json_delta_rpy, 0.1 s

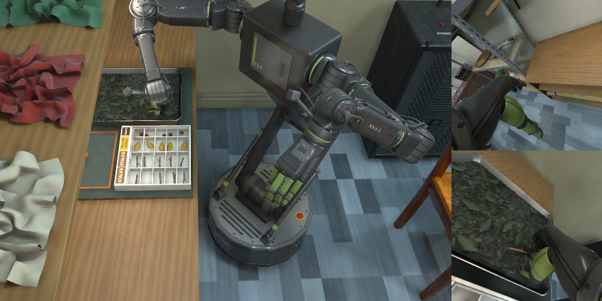R 347 -298 48, -1 -2 -100, -67 -74 2, 6, tips 18 32 106, 18 62 108, 6 43 74, -10 40 66, -22 39 59. L 462 375 384, 0 0 -100, -100 0 0, 96, tips 15 12 123, 21 -106 124, 4 -106 125, -13 -107 122, -28 -104 102. Base. Camera 1019 697 1231, -47 -44 -77, -72 69 5

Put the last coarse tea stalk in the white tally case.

{"right": {"position": {"x": 0.8, "y": -0.5, "z": -0.4}, "rotation": {"roll": 0.0, "pitch": 0.0, "yaw": 1.0}}}
